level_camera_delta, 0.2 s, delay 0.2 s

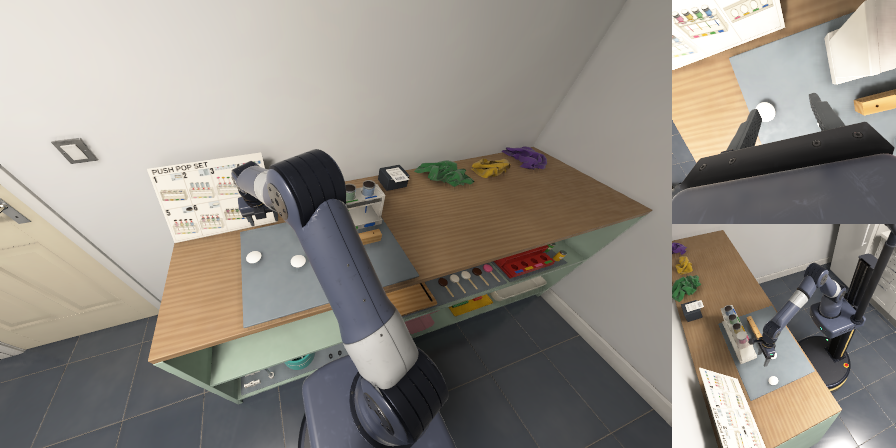R -250 569 576, -8 96 26, 95 0 30, 71. Base. Head -17 46. Camera 743, 0 72 70, 100 0 0

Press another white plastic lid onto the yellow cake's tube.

R448569465500500500500 B500500500
